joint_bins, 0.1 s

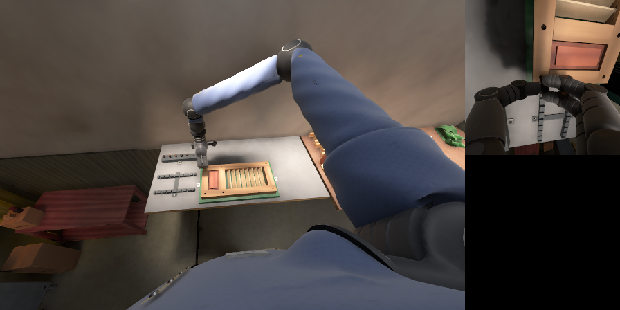R joints 92 17 -118 94 -64 10 -3, 702 -3 88, -17 3 -99, -97 18 17, 1, tips 0 -13 158, 15 9 159, -15 11 160. Torso joints 929. Base. Head -15 50. Camera 133 -24 839, 61 -16 -77, -26 -97 0

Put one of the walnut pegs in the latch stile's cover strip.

128 128 128 128 128 128 128 0 128 128 128 128 128 128 128 128 128 128 128 128 128 128 128
